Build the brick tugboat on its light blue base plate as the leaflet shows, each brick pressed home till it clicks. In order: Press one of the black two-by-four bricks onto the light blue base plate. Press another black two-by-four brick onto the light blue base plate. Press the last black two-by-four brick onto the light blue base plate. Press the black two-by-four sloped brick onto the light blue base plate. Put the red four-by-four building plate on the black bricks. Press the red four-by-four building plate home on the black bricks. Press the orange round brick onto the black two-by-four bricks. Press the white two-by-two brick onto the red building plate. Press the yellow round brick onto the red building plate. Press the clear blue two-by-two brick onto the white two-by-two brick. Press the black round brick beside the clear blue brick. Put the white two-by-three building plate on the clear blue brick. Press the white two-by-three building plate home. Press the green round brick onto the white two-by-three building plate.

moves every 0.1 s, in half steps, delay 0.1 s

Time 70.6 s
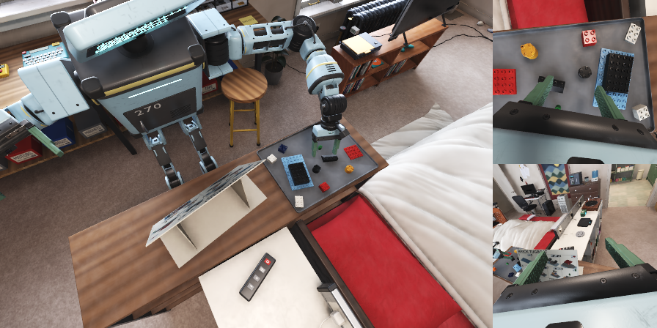C561 R395602300575534444441497419110e298636329 L589703378506591458401500487079e553631467

L545528528500504500500
L523532505
L507528493
L503516494
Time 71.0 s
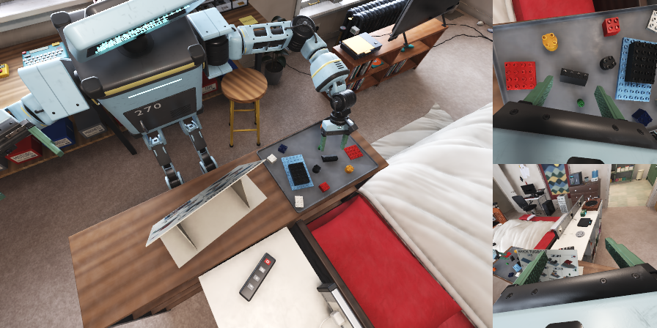C561 R395602300575534444441497419110e298635329 L596709383504591458401500489079e553632465

hold
hold
hold
L499500499
hold
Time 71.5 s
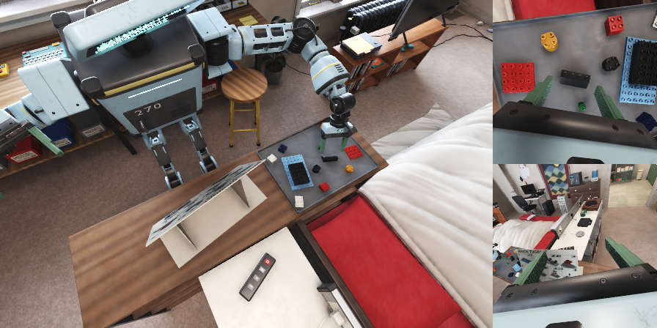C561 R395602300575534444441497419110e298635329 L597710382505591458401500489079e553632465

hold
hold
L500512494e505496486
L501524487500498500500
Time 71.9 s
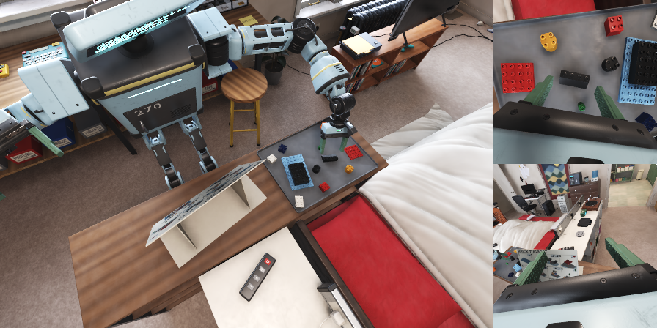C561 R395602300575534444441497419110e298635329 L596710382505591458401500489079e553632465

L504528484
L501530487
L500522489
L500516492
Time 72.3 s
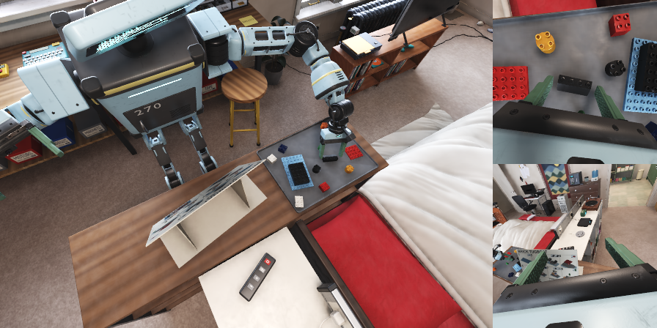C561 R395602300575534444441497419110e298636329 L597717379505591458401500488079e555633459

hold
hold
L501500499
hold
L500500500500500500460
